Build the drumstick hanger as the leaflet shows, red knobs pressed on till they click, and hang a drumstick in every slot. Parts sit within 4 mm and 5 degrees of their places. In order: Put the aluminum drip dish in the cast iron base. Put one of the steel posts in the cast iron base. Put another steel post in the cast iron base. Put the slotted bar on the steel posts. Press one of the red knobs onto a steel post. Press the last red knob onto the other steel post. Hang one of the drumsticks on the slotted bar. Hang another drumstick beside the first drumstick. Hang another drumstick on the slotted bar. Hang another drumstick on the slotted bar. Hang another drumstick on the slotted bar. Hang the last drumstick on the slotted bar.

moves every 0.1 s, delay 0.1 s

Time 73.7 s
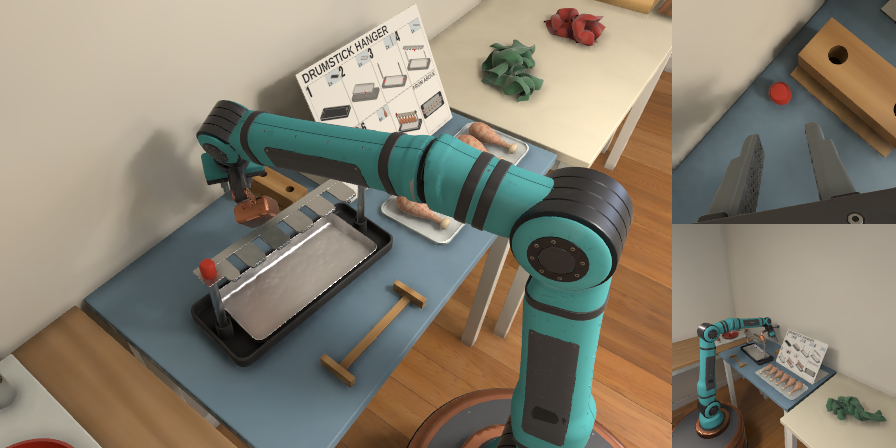C547 R446689457485589543594500533034

R498517513
R499508507
hold
R501499500
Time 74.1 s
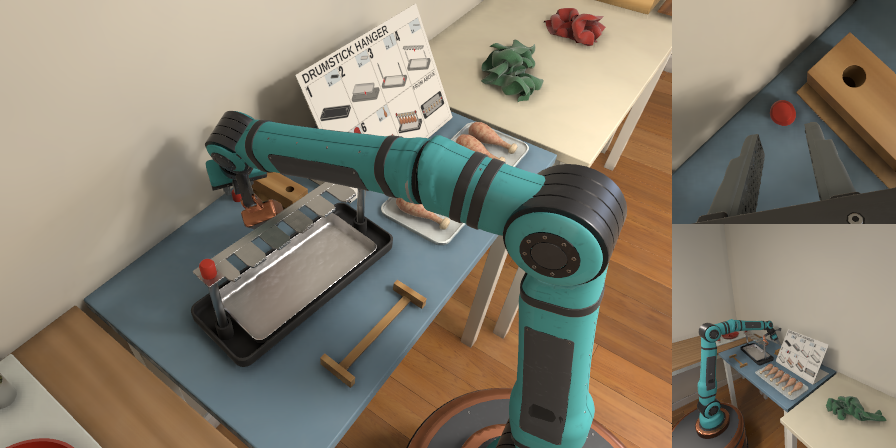C547 R445693460483588544593500536034

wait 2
R499507505
R497515511
R495521515501500501500
R495522515
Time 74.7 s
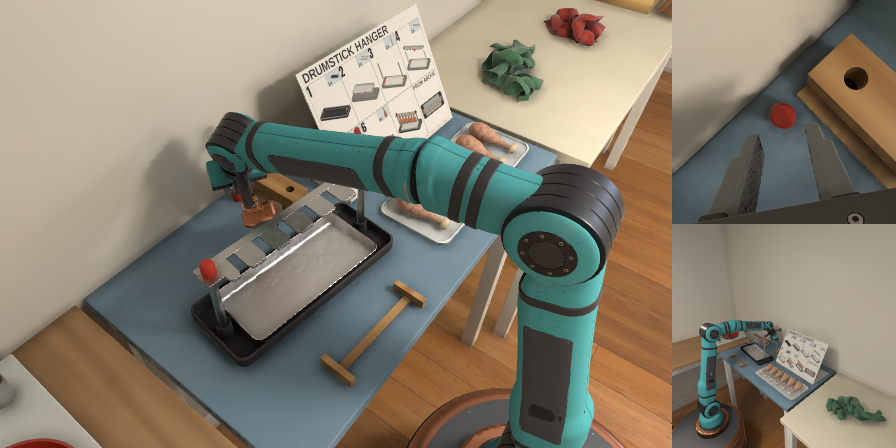C547 R444698463483588544593500536034

R496518513
R497514511
R498509507
hold
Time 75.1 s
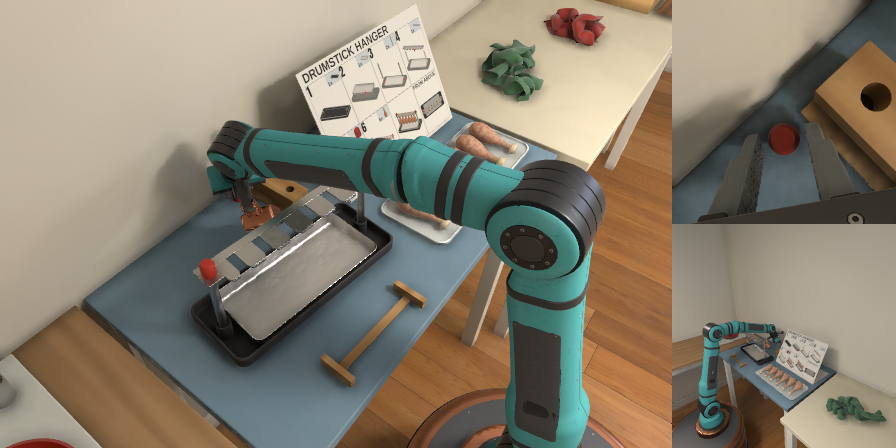C547 R443703467482588545593500536034

hold
hold
R501499500500500500466
hold
